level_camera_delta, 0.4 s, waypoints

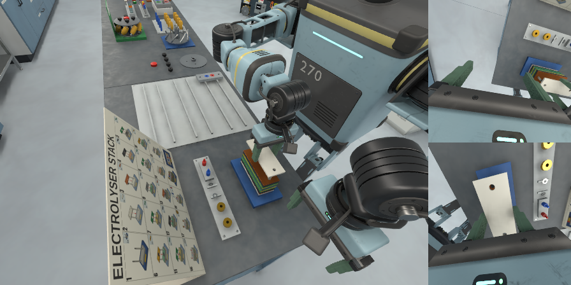R 180 473 358, 0 100 -1, -94 0 -35, 55. L 211 393 112, 0 100 0, -36 0 93, 110. Base. Camera 619, 4 76 64, 100 -6 0

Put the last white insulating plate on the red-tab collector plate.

R500508500500500500497 L500500500 B500500500
